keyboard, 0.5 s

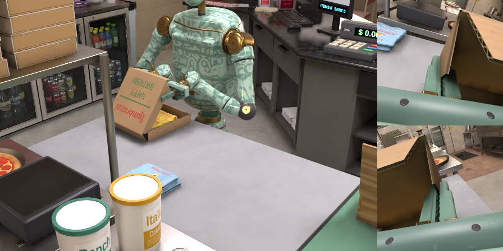R -291 766 2092, -76 -3 -65, -65 6 76, 2. L -126 774 1906, -65 10 -75, -76 -5 65, 2. Base. Camera 1810, -1 43 90, 100 1 0

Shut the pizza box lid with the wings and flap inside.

R> d8 f5 w2 k5 e6 l2 x2 L> d3 f4 w9 i2 q6 j5 x2
